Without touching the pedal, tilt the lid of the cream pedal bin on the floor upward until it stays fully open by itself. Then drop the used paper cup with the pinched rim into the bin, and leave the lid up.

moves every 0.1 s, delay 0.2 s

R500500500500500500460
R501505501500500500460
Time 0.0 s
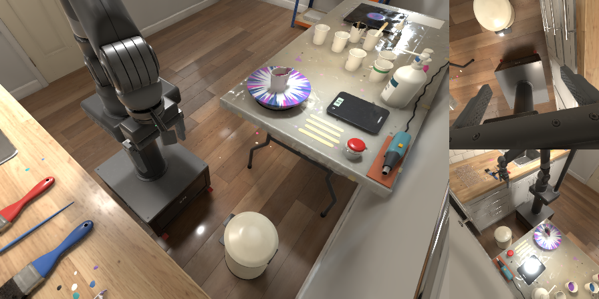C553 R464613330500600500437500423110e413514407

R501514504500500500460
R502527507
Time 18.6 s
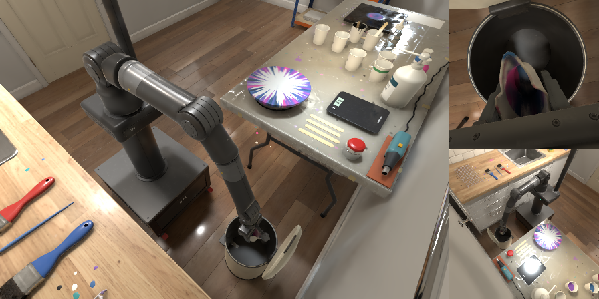C553 R530768329514599490440500420054e483623365

R501511500
hold
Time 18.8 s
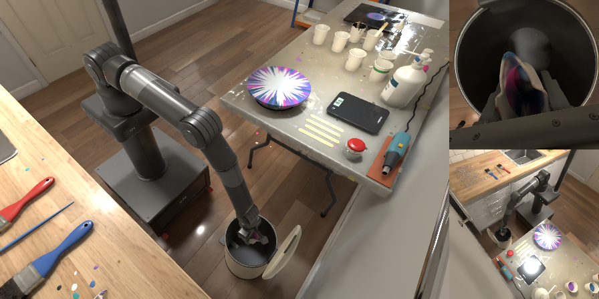C553 R530778329514599490440500420054e482634366

hold
hold
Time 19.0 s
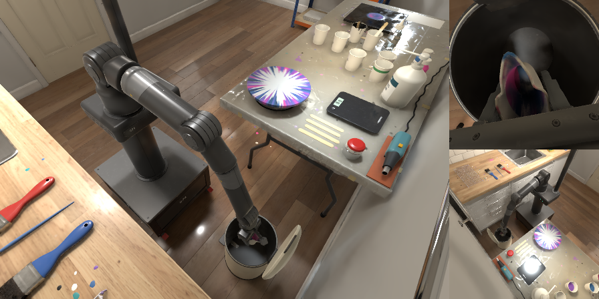C553 R530780329514598490440500420054e482635366

hold
R500500500500500500526
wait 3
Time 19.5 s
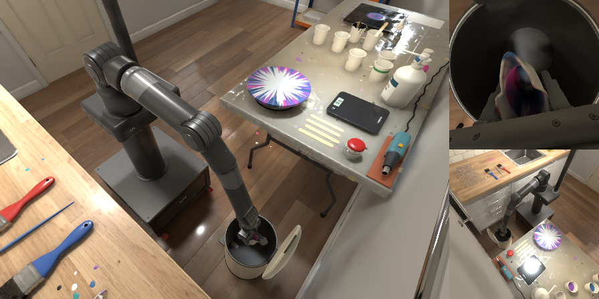C553 R530780329514598490440500420054e482635366

hold
hold
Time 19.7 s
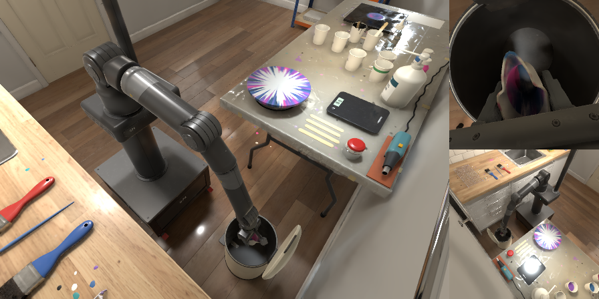C553 R530780329514598490440500420061e482635366

hold
hold
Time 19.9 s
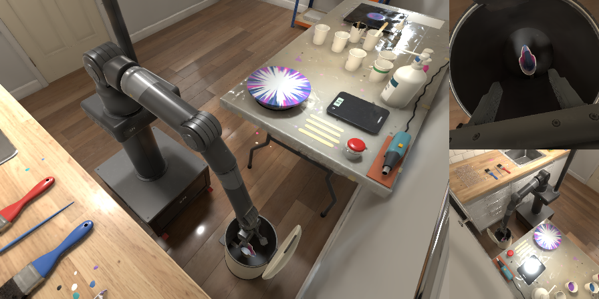C553 R530780329514598490440500420079e482635366

R500498501500500500530
R497491503
R494481506
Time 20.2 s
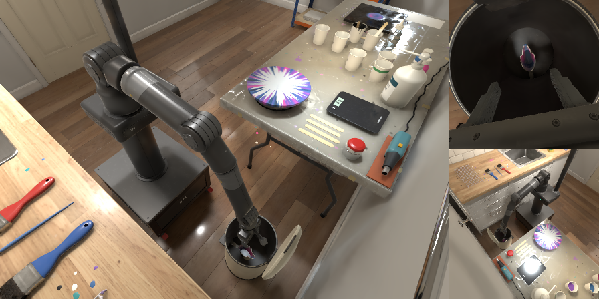C553 R530780329514598490440500420080e482635366

R489468509
R485458512
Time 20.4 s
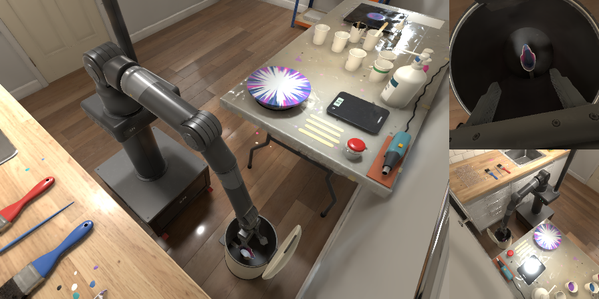C553 R529779329514598490440500420080e483633366

R482449514
R481446516
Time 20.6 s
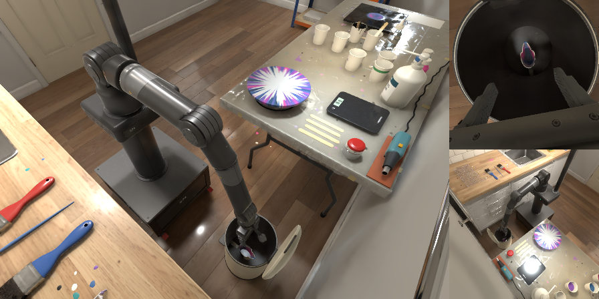C553 R527773331514598490440500420095e483626365

R482449515
R484455513
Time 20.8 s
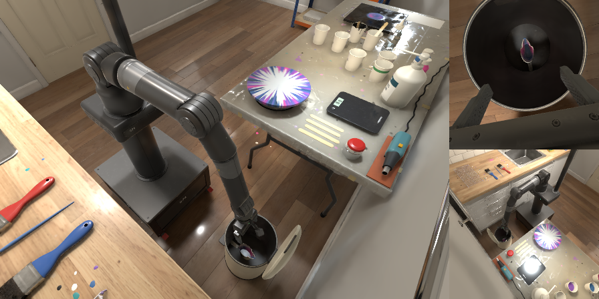C553 R524763334514598489440500420110e483614365

R488466510
R492477507
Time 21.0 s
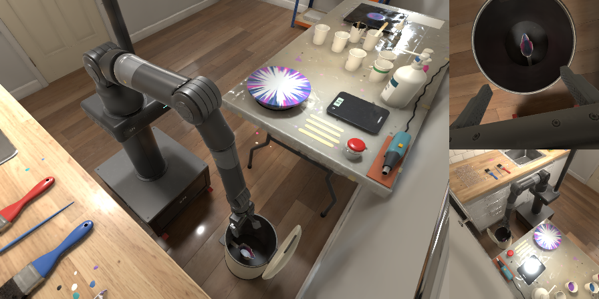C553 R520752337515598489440500420110e483601366

R495489504
R498496501
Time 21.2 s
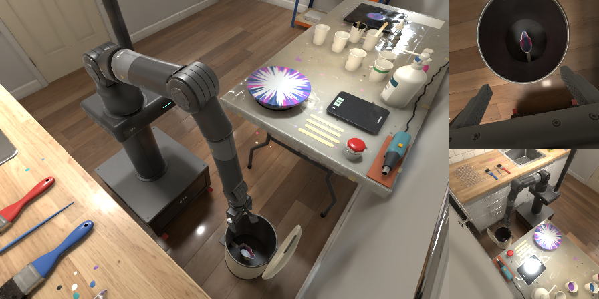C553 R517745339514598489440500420110e481593367

hold
hold
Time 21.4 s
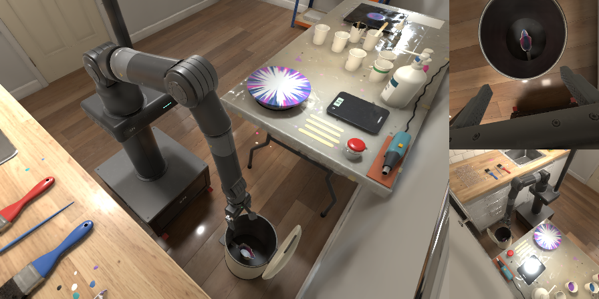C553 R516742340514598489440500420110e481590367

hold
hold
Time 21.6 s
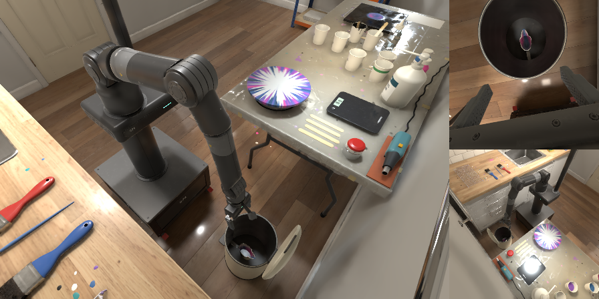C553 R516742340514598490440500420110e481590367

hold
hold
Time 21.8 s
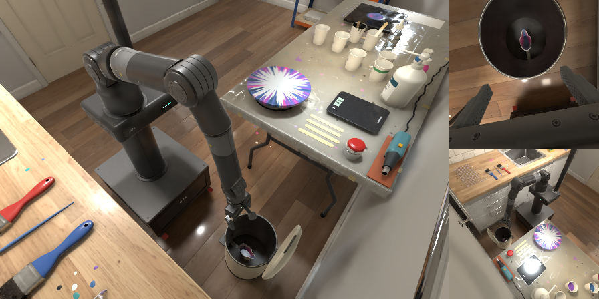C553 R516742340514598490440500420110e481590367

hold
hold
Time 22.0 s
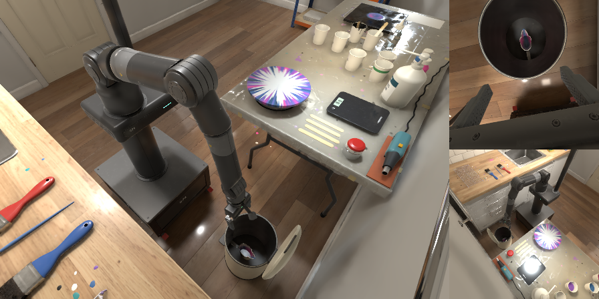C553 R516742340514598490440500420110e481590367

hold
hold
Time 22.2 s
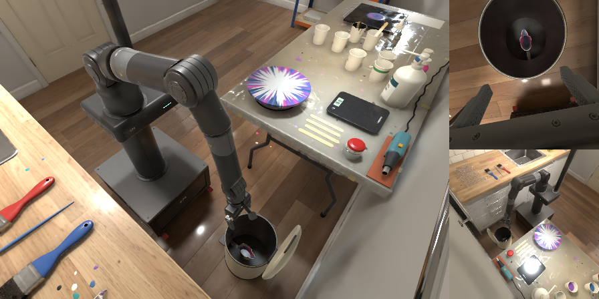C553 R516742340514598490440500420110e481590367

hold
hold
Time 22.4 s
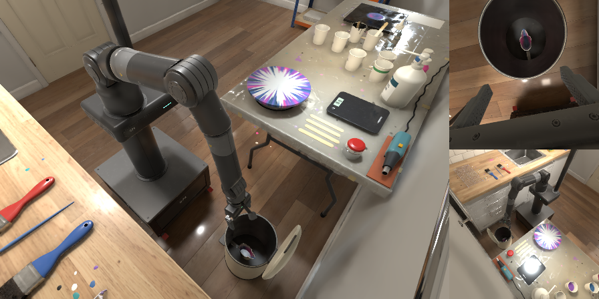C553 R516742340514598490440500420110e481590367

done
